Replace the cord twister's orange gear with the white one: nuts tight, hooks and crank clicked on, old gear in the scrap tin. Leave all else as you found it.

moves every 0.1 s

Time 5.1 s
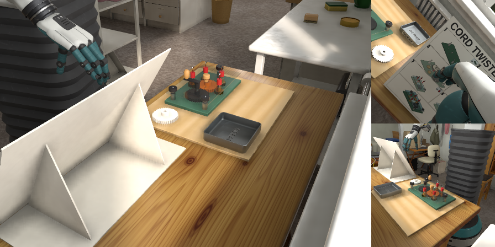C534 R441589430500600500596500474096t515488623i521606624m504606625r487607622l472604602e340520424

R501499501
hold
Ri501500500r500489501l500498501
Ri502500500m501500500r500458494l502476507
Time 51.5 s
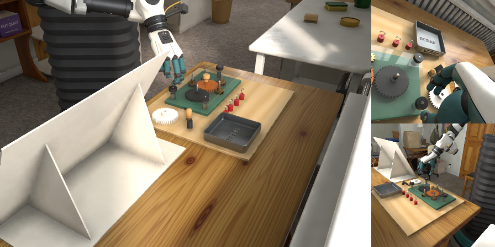C534 R491618479500600500550501413035t515522624i524571625m506572625r490540566l479539559e399554498

R501527501
R501519501
R501510500499500499500
hold
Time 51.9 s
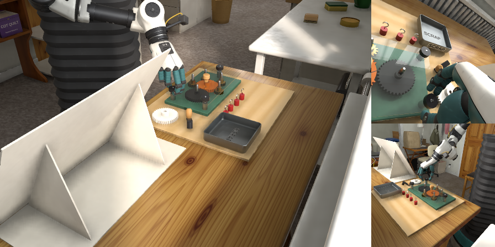C534 R492624479501600499550499413034t515522624i524570625m506571625r490540566l479539559e399560505

hold
R500500501t500504500i500496500m500496500
R500498501501499501500
R500497501501497501500t500504500i500496500m500495500
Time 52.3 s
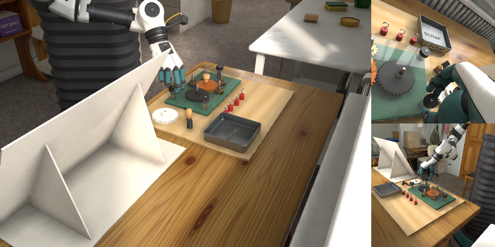C534 R492624479500600500551500414027t515525624i524567625m506568625r490540566l479539559e399560505

R500498501500491501500t500504500i500496500m500495500
R500498501500476500500i500496500
R500498501500461500500t500504500
R499498500500450500500t501509498i499496499m500496498
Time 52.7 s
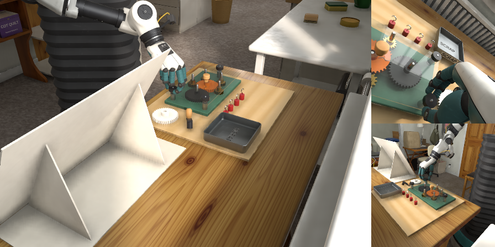C534 R491624479500600500579500439021t516529624i524564625m506564625r490540566l479539559e396552497

R500498501500448500500t503529488i498487495m499486493r500500498l500500498
R500498501500453500500t505544476i496478490m499478488r500500497l501500497
R501497500500461499500t503538480i497480492m499480490r500500497
R501497500500470499500t502537481i497480492r500500497l501501497
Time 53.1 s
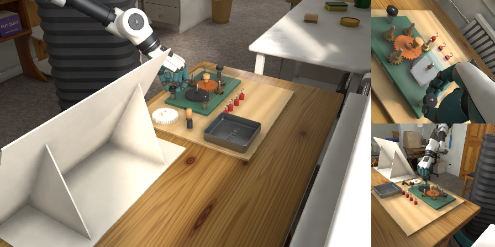C534 R491624479500600499600500495016t517532624i523562624m509563624r490540563l479539556e398535484

R501497501500475500500t502535483i498482493m496482492r500500497
R501497500500478501500t500528488i498486495m498485494r500500497l500500498
R501497500500479501500t499522492i499489497m498488496r500500497l500500498
R501498500500480500500t498514495i499493498m498492497l500500498
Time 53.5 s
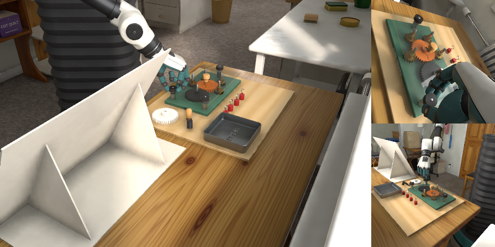C534 R491624479500600499597500525017t517531624i524563625m506563625r490540559l479540553e404528479

R501498500500480500500t497510497i499495499m499494498r500501497l500501498
R501498500500480500500t496505498i499497499m500496499l500501498
R501498501500479501500t496507498i499496499m500495499
R501498500500478501500t497514496i499493498m500492497r499502499l500501499
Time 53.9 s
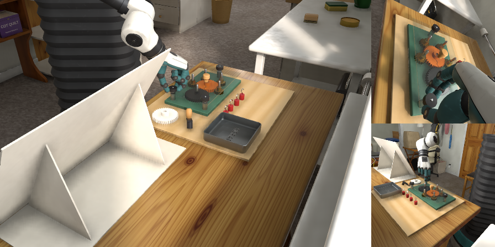C534 R491624479500600499586500551018t517530624i524563625m506563625r490541557l479541551e410525477

R501498500500474501500t498521493i499489497m500489496
R501497500500471500500t498522492m499489495
R501497501500469500500t498521493m499488495
R501498501500471500500t497519494m499489496r500501499
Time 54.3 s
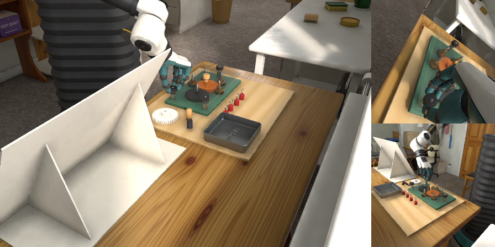C534 R491624479501600500559500580017t516531624i524562625m506563625r490542556l478542551e414533480

R501498501500481501500t497517494i498491497m500490496
Rt497515495i498493498m500491497
Rt497512496i499495498m500493497
Rt496510497i499496499m500494498
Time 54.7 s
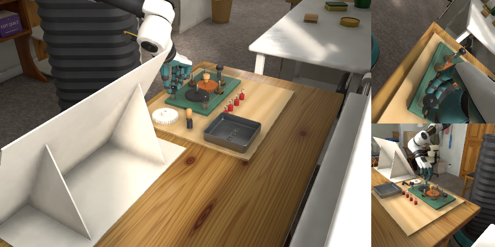C534 R491624479500600500550500587018t516530624i524562625m506563625r490543556l478542551e417537482

Rt497508498m500495498
Rt499504499i500498500m500497499
Rt501500500i500501500m499500500
Rt500498500i500502500m500502500
Rt500496500i500504500m500504500
R504498502t499493500i500507500m500507500r500499502l500499501
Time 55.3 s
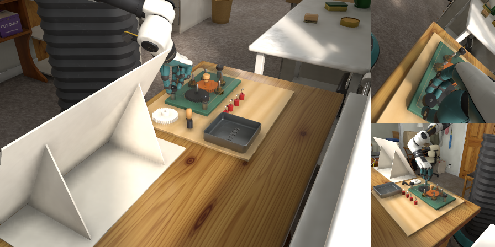C534 R492623478500600500550500587023t516527624i524565626m506566626r490543556l478542551e417537482

R509499505t499495500r500498506l501498505
R513499507m500503500r500499505l500499504
R515499508r500499503l500499503
R514498511r500500502l500500502
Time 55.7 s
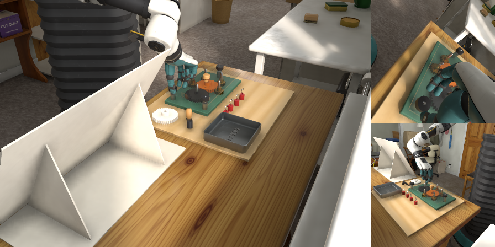C534 R496624480500600500550500587036t515520625i524571626m506571626r490541561l478540555e420542485

R512498516t500503500r500500502
R504498520t501504500r500500502l501500502
R495499521r500500502
R486499516t503503500r500500502l500500502
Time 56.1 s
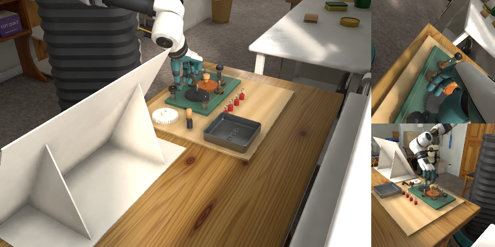C534 R499623487500600499550500587033t512523624i524571626m506571626r490541563l479540557e419544487

R479499508r500500502l500500502
R479499497t505499500
R484499487r500499501
R493499481t501495501r500499501
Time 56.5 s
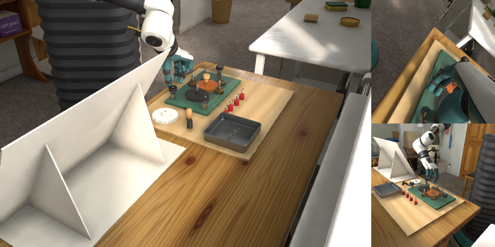C534 R492624487500600500550500587029t518528624i524571626m506571626r490541565l478540559e415537483

R503499480t499494501
R513499486t496493501
R520499494t493494500
R521498504t491499500
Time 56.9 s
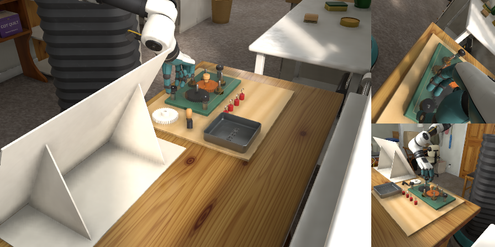C534 R494624481500600500550500586039t520517625i524571626m506571625r490540566l478540559e419541485

R517498513t492504499
R507498520t495507499
R497498522t501510498i499497499m500498499
R487498516t505516497i499493498m500493497r500500498l501500498
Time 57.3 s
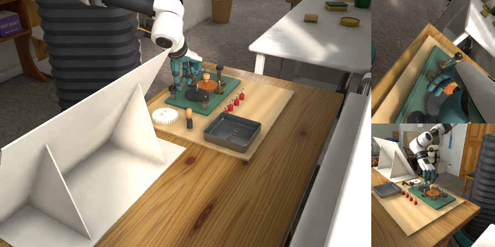C534 R498624487500600499550501587035t509520624i524570625m506570625r490540566l478540559e419544486

R481499508t507523495i498489497m500490496r500500497
R480499497t504496502i500503501m500503501r500500501l500499501
R485499488r500500502l500500502
R495498483t500487503l500500502
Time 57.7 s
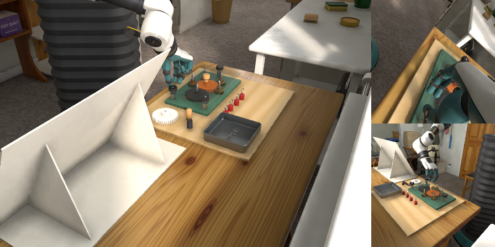C534 R491624487500600500550500587023t517531623i523568625m506569625r490540566l479539559e414537483

R504499480t498490501
R513499485t495491501
R520499493t491492501
R521498504t491498500
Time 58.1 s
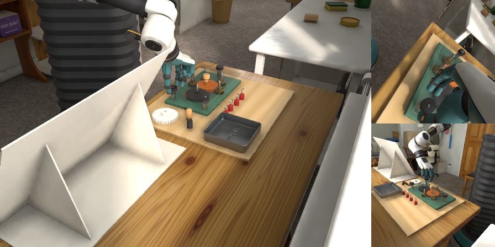C534 R494624481500600500550500586039t518517625i523570625m506571625r490540566l479539560e419541484

R517498514t493502499
R507498520t497504499
R497498522t500505500
R487498516t502504500
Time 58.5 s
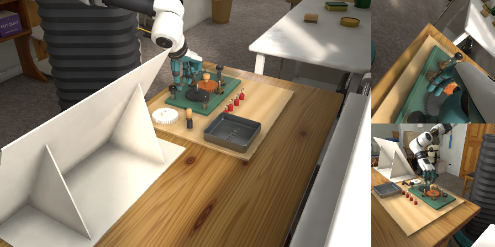C534 R499623487500600500550500587036t508520624i523571625m506571625r490540566l479539560e419544486

R480499507t505503500
R479500496t507500501
R483500487t508496501
R492500481t506492502
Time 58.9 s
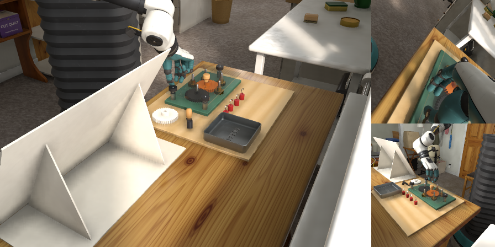C534 R492623487500600500550500587025t516531623i523571625m506571625r490540566l479539560e415537483

R502500478t502490502
R513499484t498490502
R520499493t495492501
R521498504t493496500
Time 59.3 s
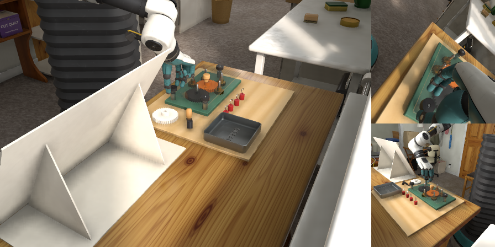C534 R494624481500600500550500586039t521517625i523571625m506571625r490540566l479539560e419541484

R517498514t492502499
R508498520t494506499
R498498522t497510499
R487498517t502511499
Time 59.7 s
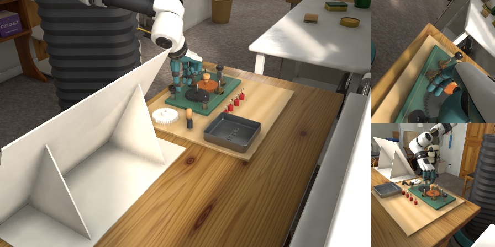C534 R499624486500600499550501587040t507516624i523570625m506571625r490540566l479539560e419544486

R480499509t507510499
R479500497t510505500
R482500487t509499501
R491500481t507494502
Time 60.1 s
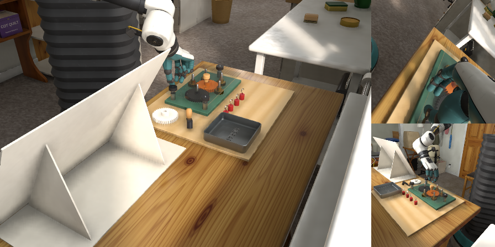C534 R492623487500600500550500587024t516532622i523571625m506571625r490540566l479539560e415537483

R502500479t503491502
R513499484t499490502
R520499493t494491502
R521498503t491494501
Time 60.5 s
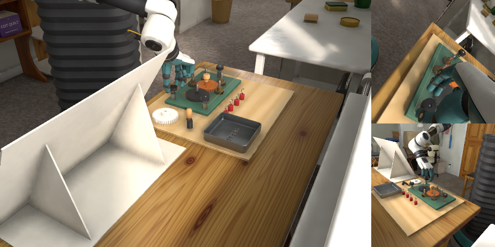C534 R494624481500600500550500586037t523519625i523571625m506571625r490540566l479539560e418541484

R518498514t490501500
R508498520t492507499
R498498522t498508499
R487499516t501506499
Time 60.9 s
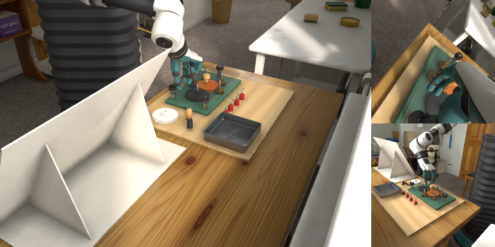C534 R499624487500600499550501587035t510521624i523571625m506571625r490540566l479539560e419544486

R480499508t504504500
R479499496t504500500
R483499486t504497501
R493499479t502495501
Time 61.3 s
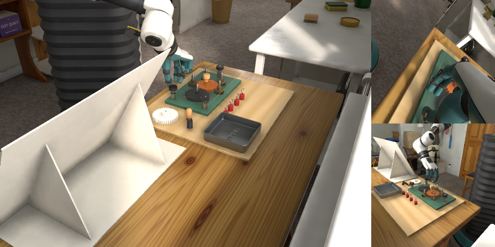C534 R491624487500600500550501587029t516527624i523571625m506571625r490540566l479539560e414537482

R503499478t500494501
R509498482t498496500
R510498488
R504498494t498500500
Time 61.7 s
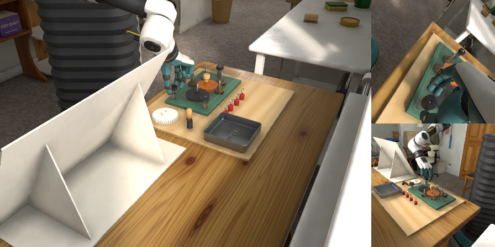C534 R493624479500600500550500587035t516521624i523571625m506571625r490540566l479539560e418539483

R496499500t499501500
R492498502
R495498502t500501500
hold
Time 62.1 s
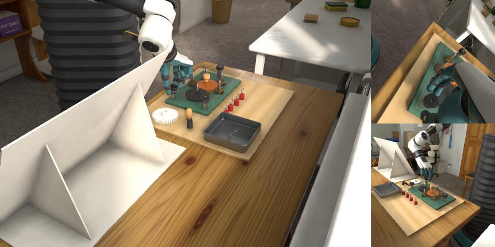C534 R492624479500600500550500587034t515522624i523571625m506571625r490540566l479539560e417538483

hold
hold
R500497500t500505500i500495500m500495500
R500495500500499500500
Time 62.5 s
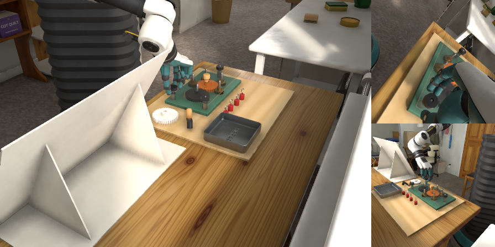C534 R492624479500600500550500587031t515523624i523570625m506570625r490540566l479539560e417538483

R500496500500497500500t500505500i500495500m500495500
R500497501500492500500t500505500i500496500m500496500
R500498501500482500500t500506499i500497499m500497499r500500499l500500499
R500498501500471500500t502522492i499489496m500490495r500500497l500500498
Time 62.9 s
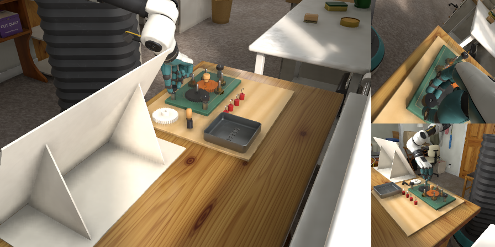C534 R492623479500600500539500592020t515529624i524565626m506564625r490540566l479539560e420540484

R501499501500464500500t505536482i497480492m499483491l501500497
R501498501500461500500t505536482i497479492m499483492r500500497
R501498502500460501500i496478492m499483493r500500497l501501497
R500498502499461501500t505533484m500484493r500500497
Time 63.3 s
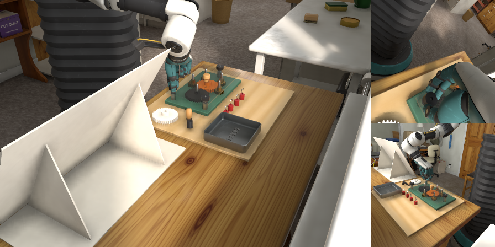C534 R492623478501600500489500599015t515534623i524565625m505562624r490540562l479540556e434549492

R500498502499465501500t504529487i497481493m500486494r500500497l500500498
R500497501499472500500t502523491i499483495m501490496r500500497l500500498
R500496501500483500500t500518494i499487496m501493497l500500498
R499496501t499512496i498490497m501495498r500501497l500501498
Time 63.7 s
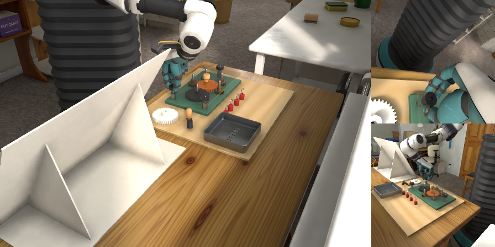C534 R492623479501600501451500587016t516533623i525565626m506562624r490540559l479540553e443553499

R499496501t499508498i498492498m500497499l500501498
R499495501t500506498i499494498m500498499
Ri499492498r500501499l500501499
Rt501511497i498491497m500495498
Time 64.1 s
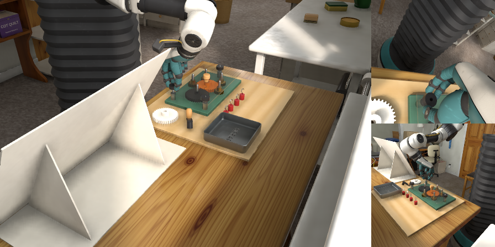C534 R492622479500600501450500587018t515531624i524565625m506563625r490541557l478541551e443552499

Rt502518494i498488496m500492497r499502499
Rt502522492i497486495m500490496
Rt503523491i498485495
R500494501t503523491m500490496
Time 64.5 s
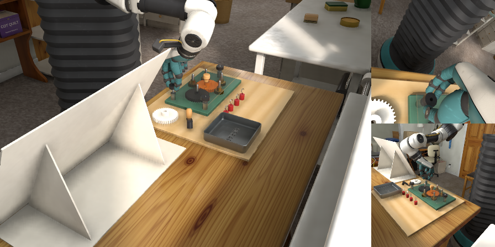C534 R492622479500600501451500587016t514532623i524564625m506562624r490543556l478542551e443552499

R500487501499502500500t502516495i498488496m500493497
R502483502499507500500t502515496m500493498
R508485503500513500500t502516495
R514490505501518500500t502513496i498490497m500495498
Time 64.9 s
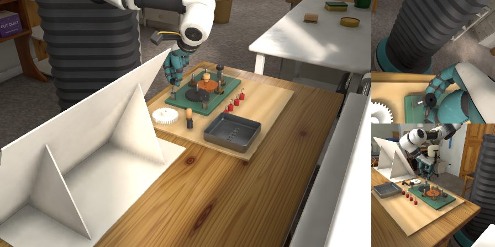C534 R494617479500600500458500591017t514531624i524563625m506562625r490543556l478542551e441550496

R520494506500520500500t502512497i499492498m500496499
R523497507500521500500t502510497m500497498
R524498508500521500500i499493498m500497499
R523498507500520500500t502510498
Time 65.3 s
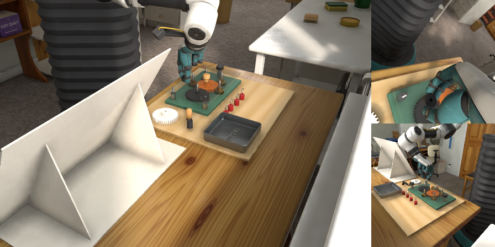C534 R503616481500600500486500599018t514530624i524564625m506562625r490543556l478542551e444549496

R523498507500520499500t502511497
R523498507500520499500t503512497i498492498
R523498507500521499500
R523498507500520500500t502511497
